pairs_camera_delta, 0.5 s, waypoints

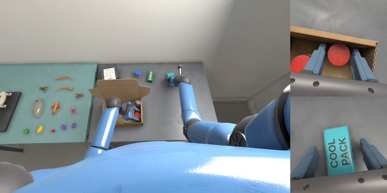R 198 -133 1028, -12 -23 97, 98 -17 8, 84. L -49 119 885, 48 37 80, 5 90 -44, 51. Base. Camera 892, 0 -44 -90

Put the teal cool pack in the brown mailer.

R: position x=-1 y=+1 z=+4 grip=-37 | L: position x=+0 y=+2 z=+3 rotation rx=+0.0 ry=+0.4 rz=-0.2 grip=-16 | base forward=+0 left=+0 turn_left=+0.0
